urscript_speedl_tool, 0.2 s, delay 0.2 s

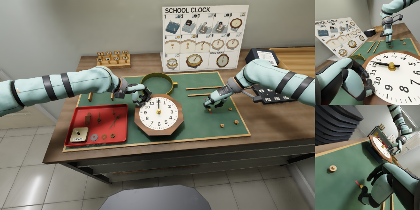R 240 489 339, -1 100 -1, -99 -1 -12, 9, tips 14 24 90, 15 55 91, 5 36 62. L -40 456 333, 39 87 -31, -64 1 -77, 0, tips 15 -31 90, 15 -48 91, 5 -37 62. Base. Head -5 46. Camera 520, 1 81 58, 100 -1 0

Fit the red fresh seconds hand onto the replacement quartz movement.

speedl(in_tool([-0.008, 0.020, 0.063, 0.00, -0.04, 0.18]), a=5) # right
rq_move(225) # right
set_thumb([0.000, 0.000, 0.000]) # right
set_index([0.000, 0.000, 0.000]) # right
set_middle([0.000, 0.000, 0.000]) # right
speedl(in_tool([0.000, 0.000, 0.000, 0.00, 0.00, 0.00]), a=5) # left
rq_move(255) # left
set_thumb([0.000, 0.000, 0.000]) # left
set_index([0.000, 0.000, 0.000]) # left
set_middle([0.000, 0.000, 0.000]) # left
set_base([0.000, 0.000, 0.00])
set_head([0.00, 0.00])
